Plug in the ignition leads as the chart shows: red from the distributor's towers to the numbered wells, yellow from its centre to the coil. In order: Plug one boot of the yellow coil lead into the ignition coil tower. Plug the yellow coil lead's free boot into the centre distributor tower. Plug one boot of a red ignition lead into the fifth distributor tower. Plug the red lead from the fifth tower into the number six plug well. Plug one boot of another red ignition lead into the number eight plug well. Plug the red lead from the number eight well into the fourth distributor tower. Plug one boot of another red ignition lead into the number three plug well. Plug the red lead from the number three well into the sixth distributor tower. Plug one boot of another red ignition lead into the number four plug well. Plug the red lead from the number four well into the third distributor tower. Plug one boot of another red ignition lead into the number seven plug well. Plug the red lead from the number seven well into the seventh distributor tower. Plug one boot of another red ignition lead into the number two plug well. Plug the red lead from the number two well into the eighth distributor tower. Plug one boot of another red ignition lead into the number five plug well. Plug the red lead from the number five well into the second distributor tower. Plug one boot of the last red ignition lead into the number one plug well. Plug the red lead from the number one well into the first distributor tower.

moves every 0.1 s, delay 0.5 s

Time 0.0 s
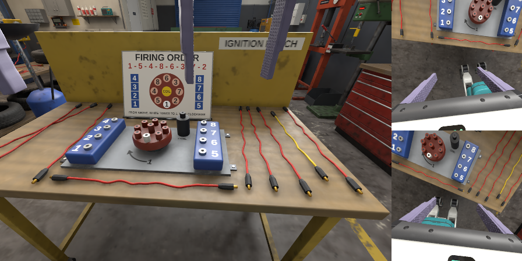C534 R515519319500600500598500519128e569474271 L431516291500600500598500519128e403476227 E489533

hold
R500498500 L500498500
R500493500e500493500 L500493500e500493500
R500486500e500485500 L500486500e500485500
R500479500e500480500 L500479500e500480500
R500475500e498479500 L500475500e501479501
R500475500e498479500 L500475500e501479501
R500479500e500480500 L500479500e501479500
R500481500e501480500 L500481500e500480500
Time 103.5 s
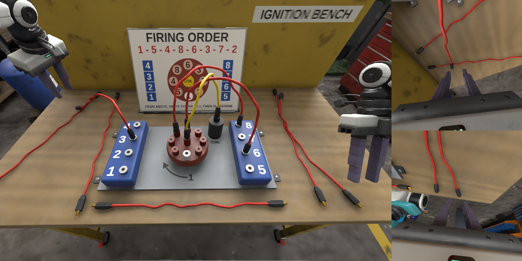C550 R612603291501577436600500501038e626527265 L381589371469594517464505407038e393517284 E500550

hold
hold
hold
L499505501
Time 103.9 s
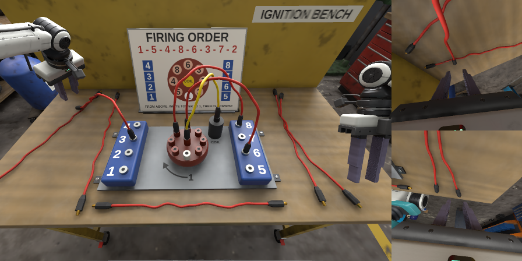C550 R612603291501577436600500501038e626527265 L377599378454587520456498410038e401524291 E500550

L498511502
L497518502500500499500
L496524503
L495527504501500499500
L495526504
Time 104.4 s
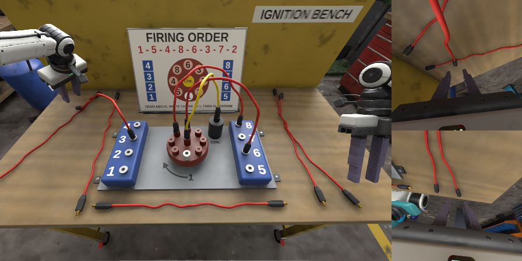C550 R612603291501577436600500501038e626527265 L376602379454586521456499410038e402526292 E500550

L496520503501501499500
L498513502
L498506501
hold
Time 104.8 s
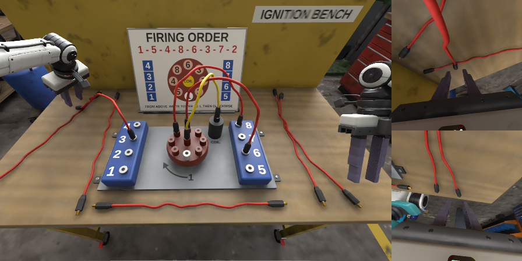C550 R612603291501577436600500501038e626527265 L375611380455587521456499410038e404533294 E500550

hold
L500500500500500500462
L500500500
hold
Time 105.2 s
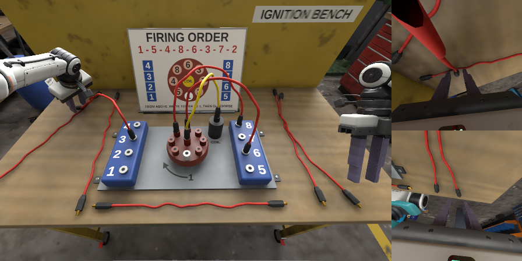C550 R612603291501577436600500501038e626527265 L373618381456587522455500411038e406538294 E500550

hold
hold
hold
hold
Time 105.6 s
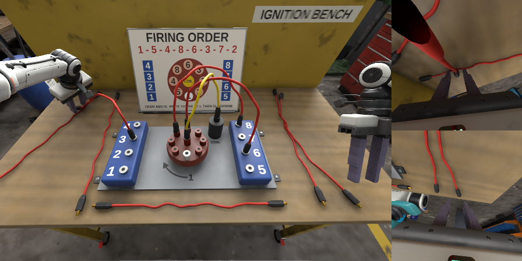C550 R612603291501577436600500501038e626527265 L373618381456587522455500411038e406538294 E500550

hold
L500495500
L501489499500499500500
L505481496501497499500
L511474491502495497500
L520469484504491495500e480469487
L529468478506486493500e480466483
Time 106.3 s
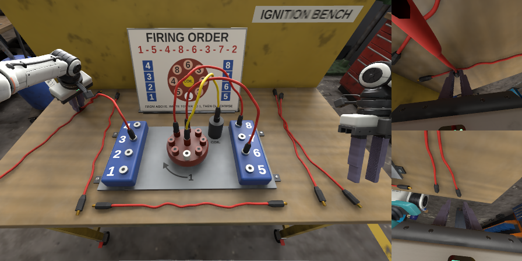C550 R612603291501577436600500501038e626527265 L373618381456587522455500411017e406538294 E500550

L535468472507483491500e480468481
L538469468507481490500
L539470467507480490500
L540470467507480490500
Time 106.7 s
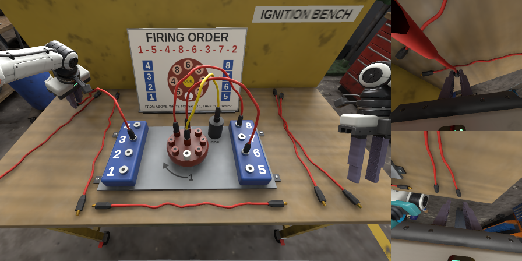C550 R612603291501577436600500501038e626527265 L377609379457588522461504408017e399528290 E500550

L540469467508480490500
L540469467508480490500e492482484
L539469467508480489500e494482485
L538469467507480489500
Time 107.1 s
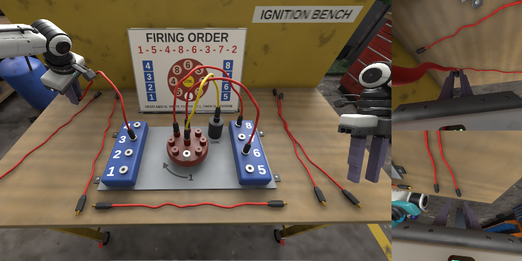C550 R612603291501577436600500501038e626527265 L392595366463590523487519403017e390516282 E500550

L535469467508479489500
L532468468509477489500
L529467468510476487500
L526466468510475487500
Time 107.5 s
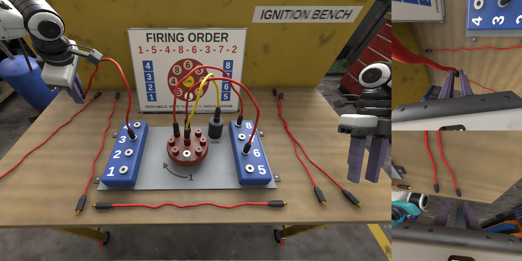C550 R612603291501577436600500501038e626527265 L409582352470592525519532407017e386508274 E500550

L523466467510474486500e497486483
L522466467511473486500e498484482
L522466467511473487500e500484484
L524468468510474487500e504482488
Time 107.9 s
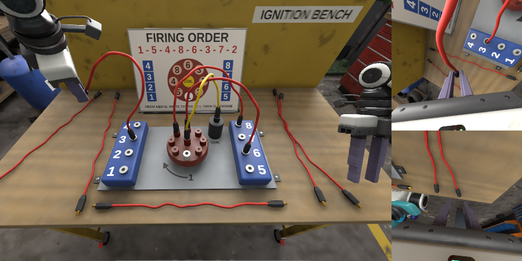C550 R612603291501577436600500501038e626527265 L424568338476592530553538424017e383504267 E500550

L530474473509477487500e511478493
L537481480509479489500
L546490489507482491500
L554499496506486492500
